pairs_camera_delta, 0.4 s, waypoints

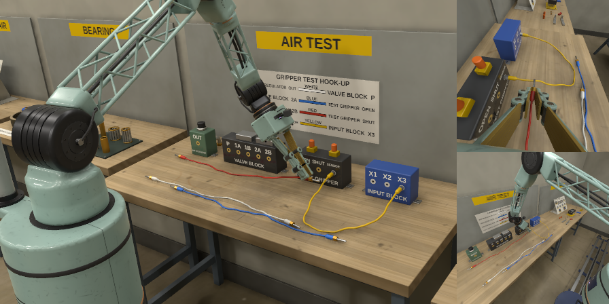R 263 69 1894, 54 84 -5, -63 36 -69, 12. Base. Camera 909, -10 -92 -38

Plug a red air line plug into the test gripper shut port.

position x=+4 y=+0 z=+2 rotation rx=-2.3 ry=-15.4 rz=-6.8 grip=-12 | base forward=+0 left=+0 turn_left=+0.0
